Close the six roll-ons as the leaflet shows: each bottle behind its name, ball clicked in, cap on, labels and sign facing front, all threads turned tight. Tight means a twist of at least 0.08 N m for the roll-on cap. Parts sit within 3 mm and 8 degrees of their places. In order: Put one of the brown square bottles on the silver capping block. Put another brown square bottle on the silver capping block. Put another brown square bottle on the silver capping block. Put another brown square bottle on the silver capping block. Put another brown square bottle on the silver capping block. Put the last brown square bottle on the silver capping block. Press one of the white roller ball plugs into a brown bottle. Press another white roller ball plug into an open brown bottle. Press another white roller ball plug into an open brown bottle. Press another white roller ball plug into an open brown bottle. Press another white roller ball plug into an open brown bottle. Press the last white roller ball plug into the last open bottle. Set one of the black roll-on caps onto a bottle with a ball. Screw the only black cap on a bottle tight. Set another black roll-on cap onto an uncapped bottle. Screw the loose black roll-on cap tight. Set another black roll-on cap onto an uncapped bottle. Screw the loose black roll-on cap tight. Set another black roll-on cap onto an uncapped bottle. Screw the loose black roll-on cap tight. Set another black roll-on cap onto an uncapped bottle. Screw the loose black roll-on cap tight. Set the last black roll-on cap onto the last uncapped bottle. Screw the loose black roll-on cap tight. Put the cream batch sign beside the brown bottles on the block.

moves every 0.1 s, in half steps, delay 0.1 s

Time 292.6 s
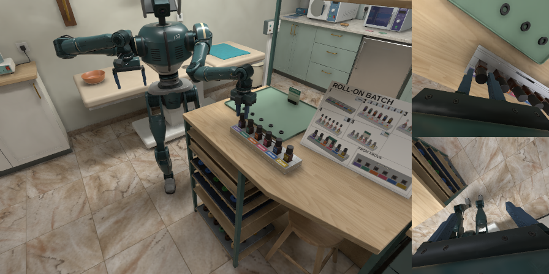C537 R407615511500600500403500477110e335572527 L536649487501600500583499444032e483611538

L499498498500382500500
L500500500500382500500e502502499
L498500501498388501500
L501502502498430501500e502504499
hold
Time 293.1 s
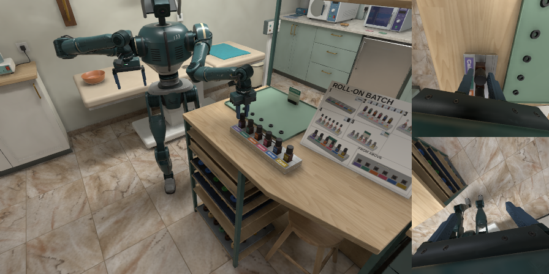C537 R407615511500600500403500477110e335573527 L536649487501600500591499541032e483611538

L501500502500496500500
hold
L499500498500508500468
L500500500500546500500
L500500500502588499500
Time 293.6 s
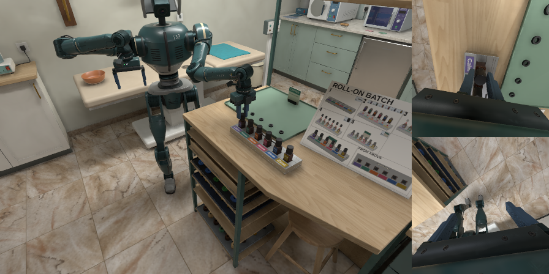C537 R407615511500600500403500477110e335572527 L536649487501600500591499540025e483611538

L500500500502606499500
L500500500502610499500e512518504
L498500501501612502500
L498500501503614501500
L497500499502612499500
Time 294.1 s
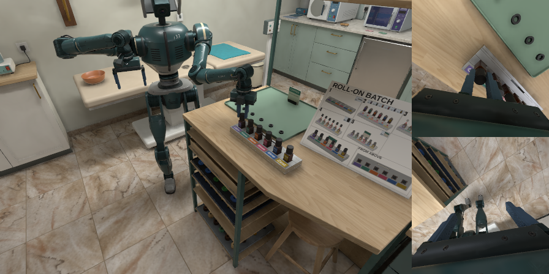C537 R407615511500600500403500477110e335572527 L537649487500600500585500447024e486614539

L498500501502612499500
L498500501501614502500e515518506
L496502501503614501500
L496500501503612501500
L496500501503610501500
